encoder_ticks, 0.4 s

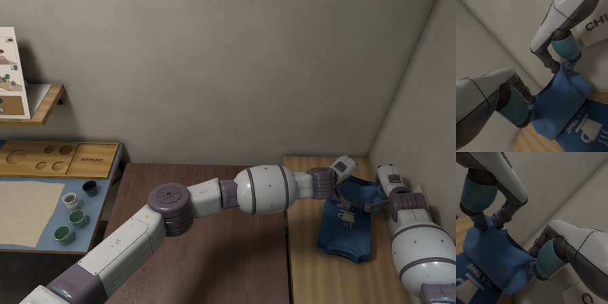R joints 112 45 -94 65 76 -22 7, 1039 -344 206, 39 1 -92, 86 34 37, 3, tips 20 37 153, 29 61 154, 8 60 154. L joints 106 0 -83 54 26 -51 55, 1014 -211 203, 38 1 -92, -89 27 -37, 4, tips 22 -37 153, 30 -62 155, 3 -61 155. Torso joints 424. Base. Camera 167 -221 1218, 57 32 -75, 47 -88 -2
3325,2557,977,2785,2914,1800,2129,3,20,37,153,29,61,154,8,60,154,3255,2046,1107,2667,2346,1468,2675,4,22,-37,153,30,-62,155,3,-61,155,424,0,0,2048

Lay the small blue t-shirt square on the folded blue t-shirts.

3324,2598,957,2852,2878,1800,2180,0,25,69,141,28,38,144,7,51,149,3244,2069,1091,2739,2333,1428,2716,0,25,-71,140,28,-39,144,7,-50,148,424,0,0,2048
